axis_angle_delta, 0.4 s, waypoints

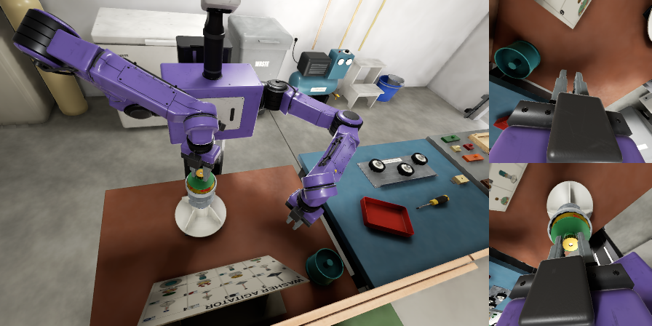R 350 -88 279, 0 0 -100, -59 -80 0, 28. L 525 183 183, 0 0 -100, -91 -42 0, 17. Base. Camera 761 -153 829, -59 29 -75, 28 95 15

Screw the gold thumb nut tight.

right position: 0.0 -0.1 0.0; rotation: 0.00 0.00 -1.00 2.3; gripper: 4.6
left position: 0.0 0.0 0.0
base: 0.0 0.0 0.0
